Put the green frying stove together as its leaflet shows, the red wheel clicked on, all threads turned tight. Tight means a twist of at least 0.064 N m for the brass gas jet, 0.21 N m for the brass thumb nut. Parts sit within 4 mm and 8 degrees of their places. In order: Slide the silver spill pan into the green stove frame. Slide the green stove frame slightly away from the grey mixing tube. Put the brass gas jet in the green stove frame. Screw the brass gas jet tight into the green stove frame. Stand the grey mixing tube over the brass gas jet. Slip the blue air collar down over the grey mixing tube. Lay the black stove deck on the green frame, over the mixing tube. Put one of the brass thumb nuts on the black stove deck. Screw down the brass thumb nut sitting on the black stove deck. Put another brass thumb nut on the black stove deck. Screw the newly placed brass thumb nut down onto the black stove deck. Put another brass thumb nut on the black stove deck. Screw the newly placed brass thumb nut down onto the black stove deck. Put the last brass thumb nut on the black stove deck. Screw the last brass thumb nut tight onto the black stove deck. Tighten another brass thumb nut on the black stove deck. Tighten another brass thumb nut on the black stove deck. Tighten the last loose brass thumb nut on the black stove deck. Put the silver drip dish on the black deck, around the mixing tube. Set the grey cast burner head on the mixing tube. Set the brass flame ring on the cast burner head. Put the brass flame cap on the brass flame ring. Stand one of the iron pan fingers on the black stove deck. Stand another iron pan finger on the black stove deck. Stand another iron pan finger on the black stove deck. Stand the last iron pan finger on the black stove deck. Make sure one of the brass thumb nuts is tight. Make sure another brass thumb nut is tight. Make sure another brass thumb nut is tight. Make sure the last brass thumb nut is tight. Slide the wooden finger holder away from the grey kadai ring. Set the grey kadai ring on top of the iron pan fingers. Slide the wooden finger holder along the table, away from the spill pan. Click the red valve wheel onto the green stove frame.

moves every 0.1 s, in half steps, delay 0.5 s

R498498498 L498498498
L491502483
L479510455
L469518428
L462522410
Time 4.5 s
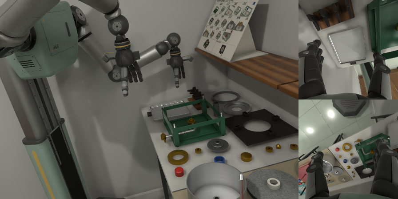C523 R471577474500600500520500598126t500425645i523574647m500574647r477574647e451479407 L525617575500600500479500402126t500576645i523426647m500426647r477426647e440588565

L457524401
L457526401
L457528403
L459526403
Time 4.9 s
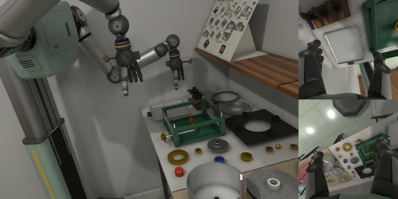C523 R471577474500600500520500598126t500425645i523574647m500574647r477574647e451479407 L522620566499600500479500402126t500576645i523426647m500426647r477426647e436590562

L464522416
L471518434498500498500
L481510459
L491502485
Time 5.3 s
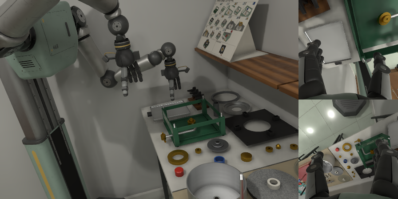C523 R471577473500600500520500598126t500425645i523574647m500574647r477574647e451479407 L513626544500600501479500402126t500576645i523426647m500426647r477426647e428594558

hold
hold
hold
hold
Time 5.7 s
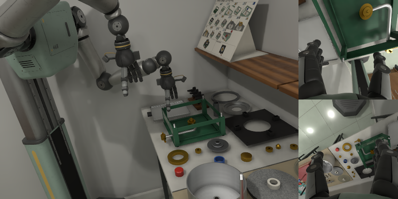C523 R471577473500600500520500598126t500425645i523574647m500574647r477574647e451479407 L507630529500600500479500402126t500576645i523426647m500426647r477426647e424595556

L496498500
L496496500
hold
hold
hold
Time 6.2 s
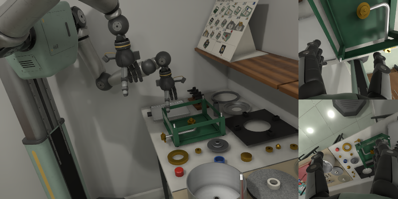C523 R471577473500600500520500598126t500425645i523574647m500574647r477574647e451479407 L507630529500600500479500402126t500576645i523426647m500426647r477426647e424595556

B499496505
B498487517
B497475533
B496464548
B495456558
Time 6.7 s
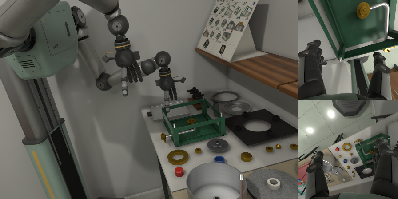C523 R471577473500600500520500598126t500425645i523574647m500574647r477574647e451479407 L507630529500600500479500402126t500576645i523426647m500426647r477426647e423595556

B494451565
B495451566
B495452565
R500500504 B496458557
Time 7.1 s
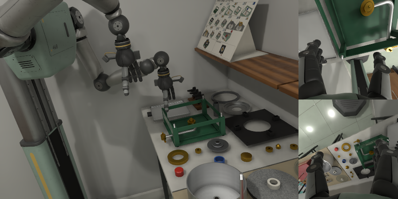C523 R470577475500600500513500599126t500425645i523574647m500574647r477574647e456479405 L503630533500600499486499401126t500576645i523426647m500426647r477426647e415595551

B496467545
B497478530
B499490514
hold
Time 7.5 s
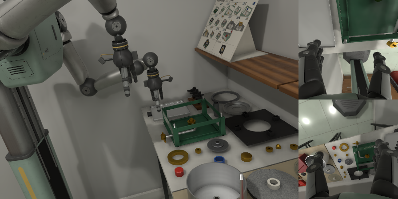C523 R468577472500600500494500600126t500425645i523574647m500574647r477574647e468479403 L488629536500600500506500400126t500576645i523426647m500426647r477426647e399595537

hold
hold
hold
hold
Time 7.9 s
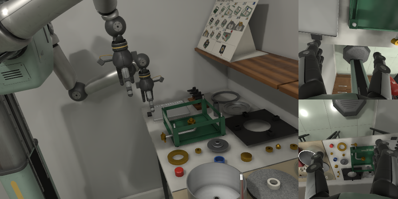C523 R468577471500600501482500598126t500425645i523574647m500574647r477574647e475479403 L480630537500600500518500402126t500576645i523426647m500426647r477426647e393595530

hold
hold
hold
hold
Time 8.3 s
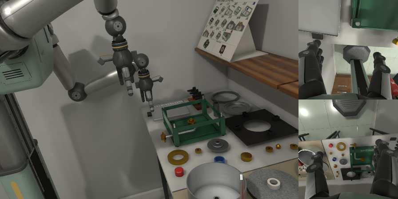C523 R468577473500600500481500598126t500425645i523574647m500574647r477574647e475479403 L480630538500600500518500402126t500576645i523426647m500426647r477426647e393595530

R498502500 L498502500
R498512498e500516500 L498512498e504514500
R498530498e500532500 L498530498e504532500
R498542498e500544502 L498542498e504542500
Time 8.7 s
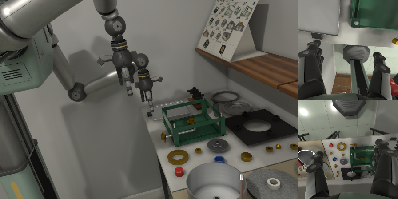C523 R468577472500600500482500598126t500425645i523574647m500574647r477574647e475479403 L480630537500600500518500402126t500576645i523426647m500426647r477426647e393595530

R498548500e502548502 L498548500e502542500
R498548500e502548502 L498546500e502540500
R498538500e500542500 L498538500e504538500
R496524500e498532498 L498524500e506536502
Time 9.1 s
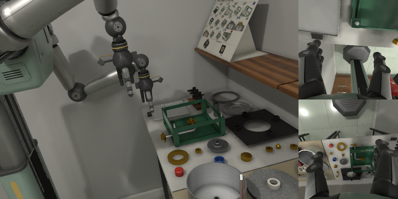C523 R468579472500600500482500598126t500425645i523574647m500574647r477574647e475481403 L480631537500600500518500402126t500576645i523426647m500426647r477426647e393596530

hold
R498498498
hold
L498500498
